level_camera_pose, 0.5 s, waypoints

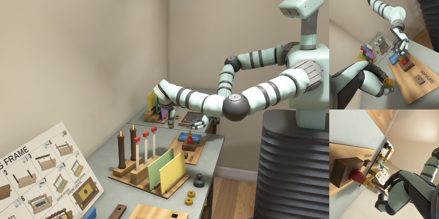R 116 573 1387, -94 33 4, -4 0 -100, 8, tips 14 25 91, 15 54 92, 6 37 61. L 28 525 1292, 0 100 0, -13 0 -99, 16, tips 13 -25 105, 17 -55 106, 3 -53 105. Base. Camera 695, 0 33 94, 100 0 0
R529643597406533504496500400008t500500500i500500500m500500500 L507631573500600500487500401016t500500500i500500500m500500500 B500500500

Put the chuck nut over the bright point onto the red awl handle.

R537642596406534504496500400008i501500500m499500501 L511630577500600501519500402001t502486496i500512496m500501499
